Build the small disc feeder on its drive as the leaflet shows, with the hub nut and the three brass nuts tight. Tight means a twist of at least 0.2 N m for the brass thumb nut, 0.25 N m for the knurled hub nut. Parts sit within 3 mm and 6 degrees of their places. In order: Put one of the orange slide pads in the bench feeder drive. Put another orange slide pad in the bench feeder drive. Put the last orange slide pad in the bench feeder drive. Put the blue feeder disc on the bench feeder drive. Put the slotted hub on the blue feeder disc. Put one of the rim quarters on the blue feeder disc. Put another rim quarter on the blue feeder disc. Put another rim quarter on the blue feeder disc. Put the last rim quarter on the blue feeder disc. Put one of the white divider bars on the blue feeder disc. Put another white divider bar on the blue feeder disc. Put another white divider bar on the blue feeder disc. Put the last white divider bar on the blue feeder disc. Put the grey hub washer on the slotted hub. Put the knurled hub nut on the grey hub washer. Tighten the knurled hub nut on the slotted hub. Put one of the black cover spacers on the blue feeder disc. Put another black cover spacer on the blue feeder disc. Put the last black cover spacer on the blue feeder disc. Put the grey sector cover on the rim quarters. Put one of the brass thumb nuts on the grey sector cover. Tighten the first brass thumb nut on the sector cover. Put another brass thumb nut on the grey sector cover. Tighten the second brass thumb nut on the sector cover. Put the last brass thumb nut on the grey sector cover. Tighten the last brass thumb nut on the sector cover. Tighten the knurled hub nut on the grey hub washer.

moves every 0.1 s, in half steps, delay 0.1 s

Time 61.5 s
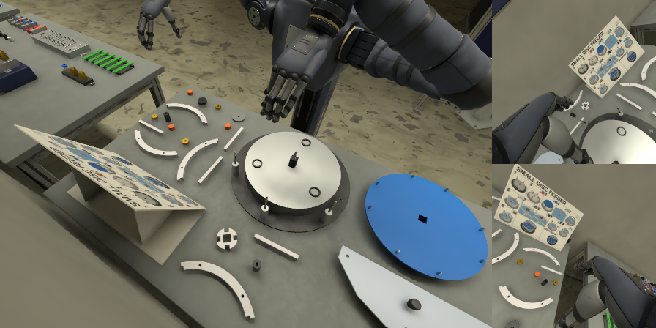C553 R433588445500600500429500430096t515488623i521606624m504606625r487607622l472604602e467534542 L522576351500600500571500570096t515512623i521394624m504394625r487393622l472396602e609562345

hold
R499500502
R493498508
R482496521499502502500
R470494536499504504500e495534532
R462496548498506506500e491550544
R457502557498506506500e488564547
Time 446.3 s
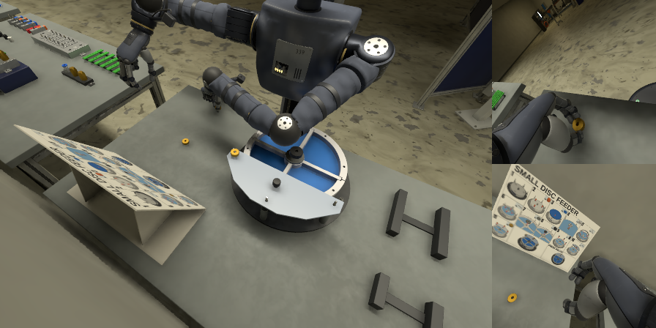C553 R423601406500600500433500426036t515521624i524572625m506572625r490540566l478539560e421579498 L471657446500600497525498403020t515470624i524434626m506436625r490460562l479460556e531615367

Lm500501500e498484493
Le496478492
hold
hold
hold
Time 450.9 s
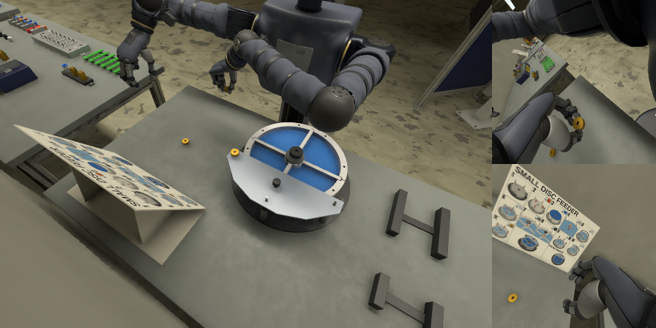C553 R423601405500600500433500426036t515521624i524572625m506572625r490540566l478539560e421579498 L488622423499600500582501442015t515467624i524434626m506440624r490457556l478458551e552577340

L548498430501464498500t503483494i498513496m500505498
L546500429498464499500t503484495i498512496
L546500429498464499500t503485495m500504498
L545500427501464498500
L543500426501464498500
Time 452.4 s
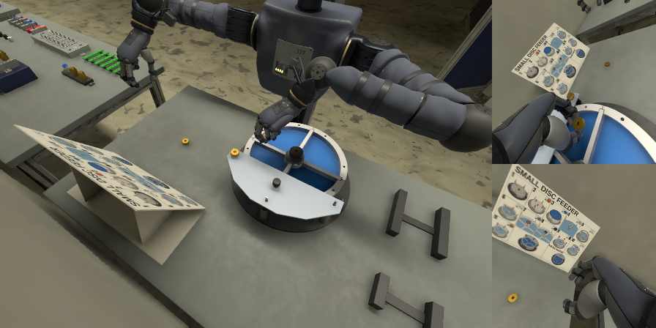C553 R423601405500600500433500426036t515521624i524572625m506572625r490540566l478539560e421579498 L521622363499600501593500538016t515469624i524434626m506440625r490457556l478458551e617578332

L550498429498464499500t501487496i499510497m500502499
L553500434500462500500t502485496m500503499
L558500436500462500500t502484495i498511497m500504499
L559500440501464498500t502487496i498510497m500502499
L560500443499464497500t502488496
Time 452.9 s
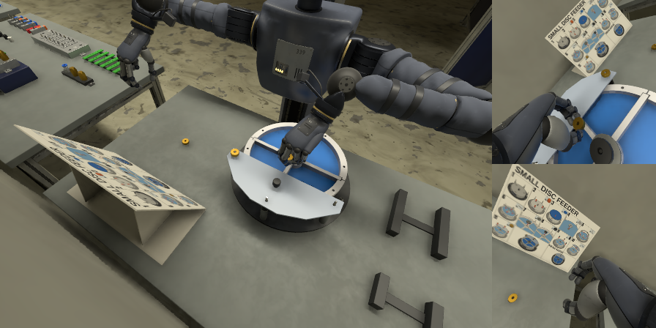C553 R423601405500600500433500426036t515521624i524572625m506572625r490540566l478539560e421579498 L536622344499600501574500567016t515468624i524434626m506440625r490457556l478458551e635580339

L560500444498464499500
L558498444500464500500
L555498441500464500500
L552500436498464499500t502487496m500503499
L548500434498464499500e521498518
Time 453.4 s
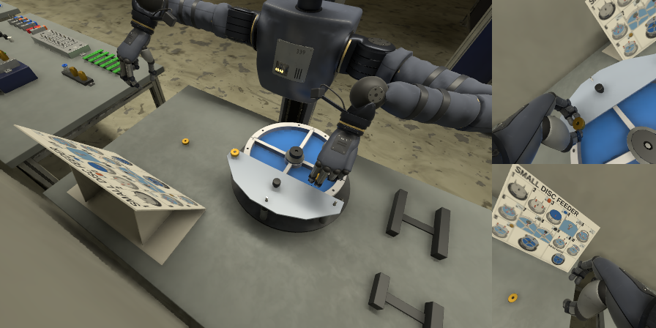C553 R423601405500600500433500426036t515521624i524572625m506572625r490540566l478539560e421579498 L552622328499600500547500588016t515468624i524434626m506440624r490457556l478458551e646582347

L540500446501470498500t502485496i499511497
L529498459501478498500
L517502474498486499500t502487496
L510506484498492499500
Lt502488496i498510497m500502499
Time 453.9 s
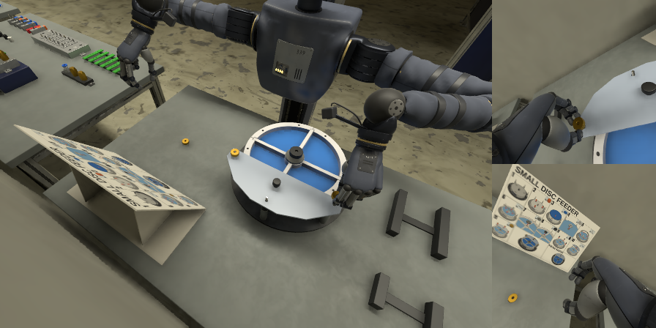C553 R423601405500600500433500426036t515521624i524572625m506572625r490540566l478539560e421579498 L561622317500600500527500596016t515468624i525434626m506440625r490457556l478458551e648582349

L501502498
Lt502489497
hold
Lt502488496
hold
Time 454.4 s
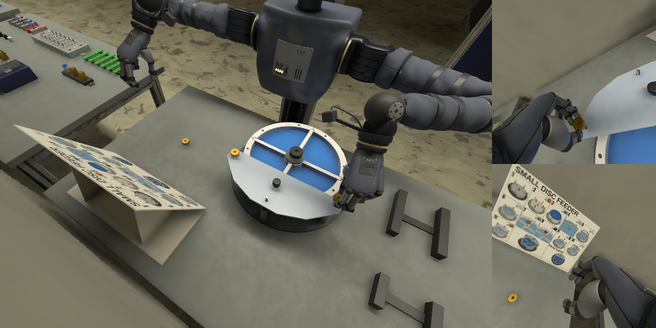C553 R423601405500600500433500426036t515521624i524572625m506572625r490540566l478539560e421579498 L561623316500600500527500596016t515468624i524434626m506440624r490457556l478458551e648582349

hold
L501500503t503487496
L501504503t503486496i498511497m500503499
L501506503
L501510503502500501500
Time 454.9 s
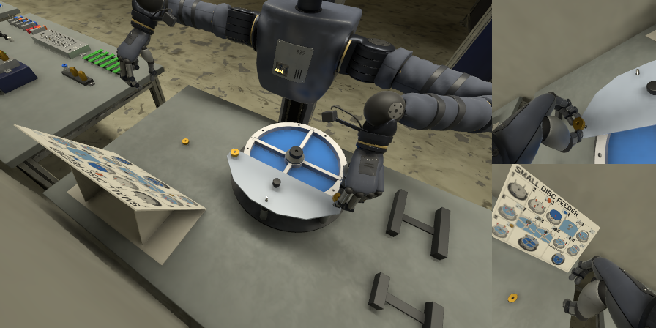C553 R423601405500600500433500426036t515521624i524572625m506572625r490540566l478539560e421580498 L561623317500600500527500596016t515468624i524434626m506440624r490457556l478458551e648582349

L500510500
L500508500
L500506500
L500508500
L500510500
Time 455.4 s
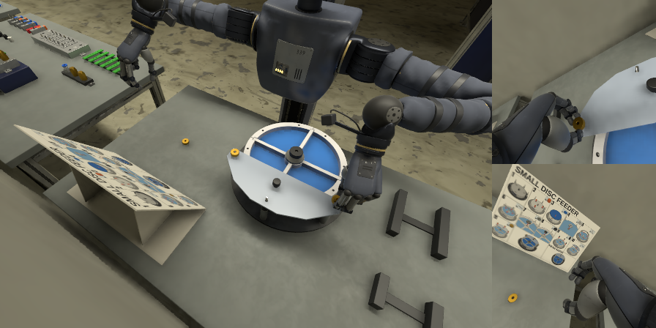C553 R423601405500600500433500426036t515521624i524572625m506572625r490540566l478539560e421580498 L561626317500600501527499596016t515468624i524434626m506440624r490457556l478458551e649583349

L500510500
L500510500
Lt502487497
hold
Lt502485495i498512496
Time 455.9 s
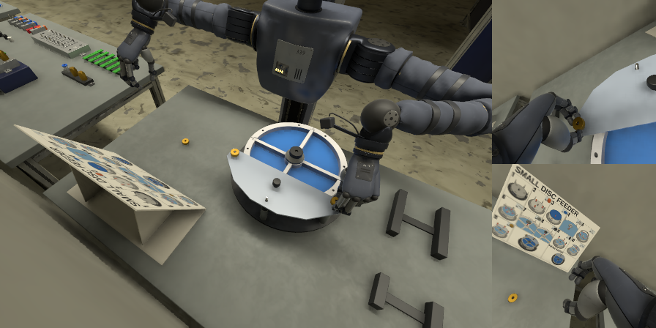C553 R423601405500600500433500426036t515521624i524572625m506572625r490540566l478539560e421579498 L561628317500600500527500596016t515468624i524434626m506440624r490457556l478458551e649583349

L499502502500500500500t502483494i498513496m500503499
hold
Lt502489497i498508498m500502499
Lt501498500i499502500m500501500
Lt500501500i500499500m500499500
Lt500503500i500498500m500498500
Lt500504500i500497500m500496500
Lt500506500i500495500m500493500r500501501l500500501
L500500500t500507500i500494499m500490500r500502504l500501504
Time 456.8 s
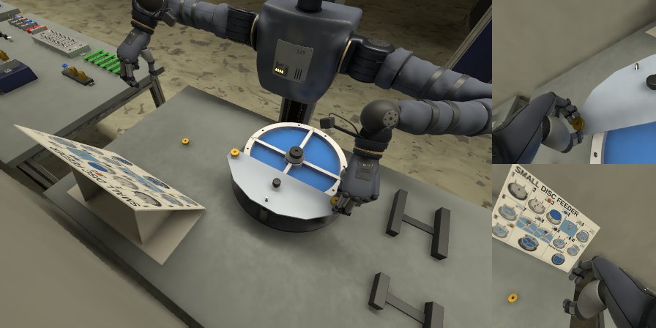C553 R423601405500600500433500426036t515521624i524572625m506572625r490540566l478539560e421580498 L561628317500600500527500596023t515472624i524431626m506436625r490457556l478458551e649584349

Lt500506500i500498499l500501503
Lr500501506l501502505
Lr500501505l501500503
Lr500500504l500500503
Lr500500502l500500502
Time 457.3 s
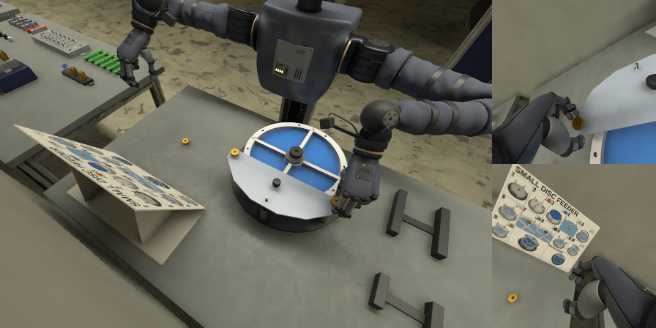C553 R423601405500600500433500426036t515521624i524572625m506572625r490540566l478539560e421579498 L561628317500600500527500596036t515479624i524427625m506427625r490460563l478460557e649584349

Lr500500502
L497498501
L495500502l501500501
L492500504
L495500502498500499500
Ll500501501
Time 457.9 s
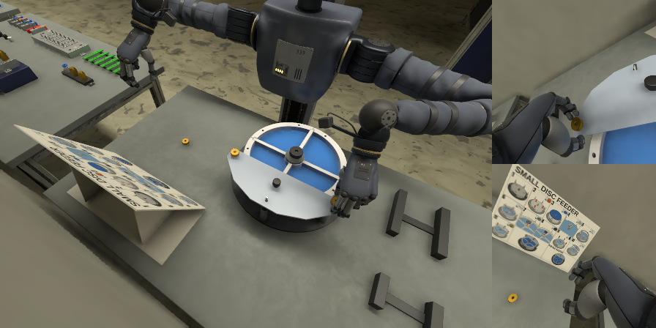C553 R423601405500600500433500426036t515521624i524572625m506572625r490540566l478539560e421579498 L560628317500600500527500596036t515479624i524428625m506427625r490459566l479460559e648583348

hold
L500500500t500498500
Lt500490500i499509500m500509500
Lt500488500i499511500m500511500
Lt500496500i500508500m500507500
Lt501497498i500501499m500500499l500500499
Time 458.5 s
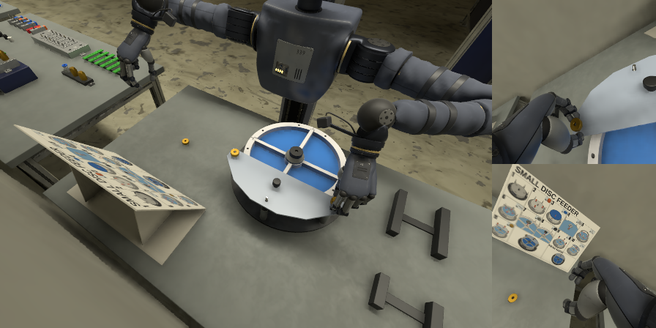C553 R423601405500600500433500426036t515521624i524572625m506572625r490540566l478539560e421579498 L560628317500600499527501596021t514470625i524434626m506434625r490460566l479461560e648583348

Lt502488496i499503498m500503498r500500497l501500497
Lt502480493i498507497m499507496
Lt502483495r500500497l501499497
Lt502483495i499510498m500509497r500500497l501500497
L500498500l500500498
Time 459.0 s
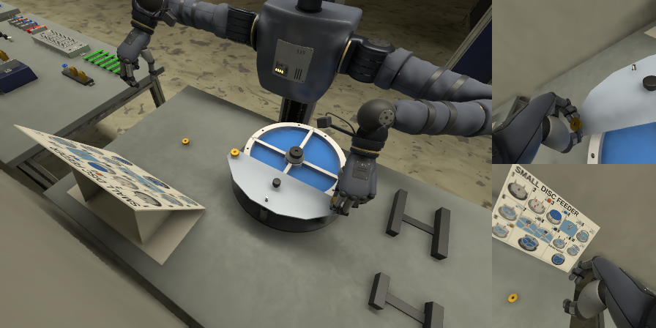C553 R423601405500600500433500426036t515521624i524572625m506572625r490540566l478539560e421580498 L560628317500600500527500596019t515468623i523434625m506434624r490460562l479461556e648584348

Lr500500497l500500498
Li498510497l500500498
Lr500499497l500499498
hold
hold
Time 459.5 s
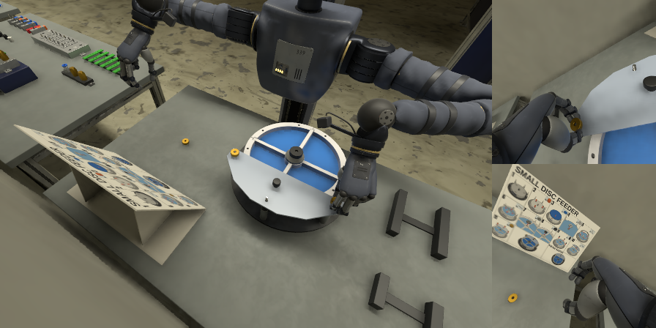C553 R423601405500600500433500426036t515521624i524572625m506572625r490540566l478539560e421580498 L560628317500600500527501596019t515468624i523435625m507435625r490459558l479460553e648583348

L500500500500540500500r499499498l500499499
L502500501501582498500
L504498501500594500500
L502500501501590503500
L500500500501588503500t500483494r500499499l500499499
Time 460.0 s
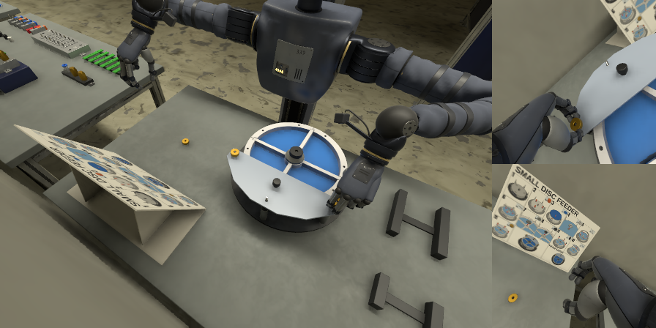C553 R423601405500600500433500426036t515521624i524572625m506572625r490540566l478539560e421580498 L560628317501600500573500568018t516468624i523434625m506435625r490458556l478459552e656585356

L500500500500586500500
L500500500500588500500e484496486
L500500500500594500500
L499500502500598500500
Re502500501 L499500502500602500500e445500451
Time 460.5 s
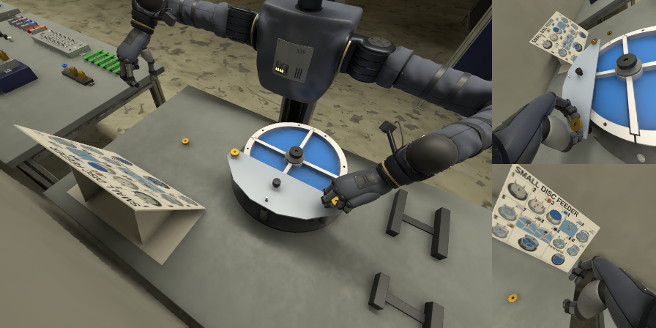C553 R423601405500600500433500426036t515521624i524572625m506572625r490540566l478539560e421579498 L560628317500600500598500483018t515468624i523435625m506435625r490457555l478458551e650585350

L497500501500604500500
L497498501500604500500
L499500502500604500500t500487496i499507498m500506498e418498450
L499500502500606500500t500495499i500502500m500502500
L499498502501598498500t500501500i500499500m500499500
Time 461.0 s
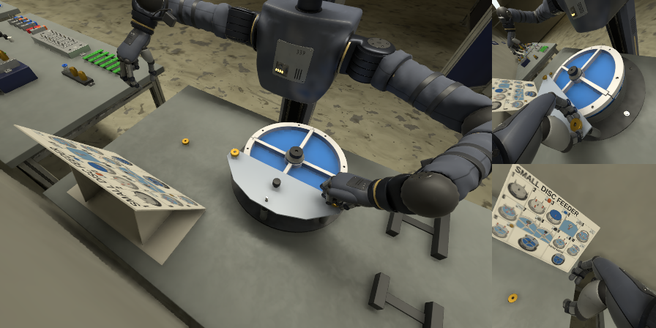C553 R423601405500600500433500426036t515521624i524572625m506572625r490540566l478539560e421579498 L560628316499600500550500413019t515469624i523435625m506435625r490457555l478458551e630585337

L499500502501560498500t500501500i500497500m500497500
L499500502499512497500t499502500i500496500m500496500
L502500501499460497500t499503499i500495500m500495500e528496512
L502500501498422499500t499507500i500496500m500496500r500500503l501502504
L504500501500402500500r500501504l500501503
